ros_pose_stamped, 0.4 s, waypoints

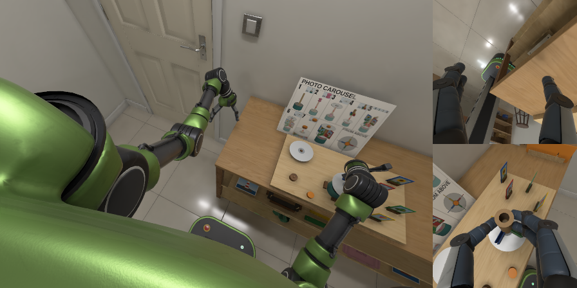R 539 -377 212, 39 -59 -70, -83 -55 0, 20, tips 0 -19 145, 12 17 147, -12 18 147. L 638 251 98, -30 -2 -95, 53 -84 -15, 126, tips 0 75 145, 12 -74 147, -12 -74 147. Base. Camera 93 29 870, 44 22 -87, 44 -90 0
right_pose: {position: {x: 0.5389, y: -0.3769, z: 0.2121}, orientation: {x: 0.813, y: -0.435, z: 0.340, w: 0.184}}
right_gripper: {position: 0.0200}
right_thumb: {thumb_x: 0.0000, thumb_y: -0.0195, thumb_z: 0.1454}
right_index: {index_x: 0.0115, index_y: 0.0168, index_z: 0.1467}
right_middle: {middle_x: -0.0115, middle_y: 0.0184, middle_z: 0.1466}
left_pose: {position: {x: 0.6376, y: 0.2511, z: 0.0976}, orientation: {x: -0.947, y: -0.283, z: 0.147, w: 0.035}}
left_gripper: {position: 0.1261}
left_thumb: {thumb_x: 0.0000, thumb_y: 0.0752, thumb_z: 0.1454}
left_index: {index_x: 0.0115, index_y: -0.0741, index_z: 0.1465}
left_middle: {middle_x: -0.0115, middle_y: -0.0741, middle_z: 0.1465}
base: {forward: 0.0000, left: 0.0000, turn_left: 0.000}

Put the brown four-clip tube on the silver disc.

right_pose: {position: {x: 0.5383, y: -0.3768, z: 0.1722}, orientation: {x: 0.813, y: -0.434, z: 0.341, w: 0.184}}
right_gripper: {position: 0.0052}
right_thumb: {thumb_x: 0.0000, thumb_y: -0.0110, thumb_z: 0.1429}
right_index: {index_x: 0.0115, index_y: 0.0094, index_z: 0.1441}
right_middle: {middle_x: -0.0115, middle_y: 0.0117, middle_z: 0.1447}
left_pose: {position: {x: 0.6377, y: 0.2509, z: 0.0977}, orientation: {x: -0.947, y: -0.283, z: 0.147, w: 0.035}}
base: {forward: -0.0001, left: 0.0001, turn_left: 0.001}
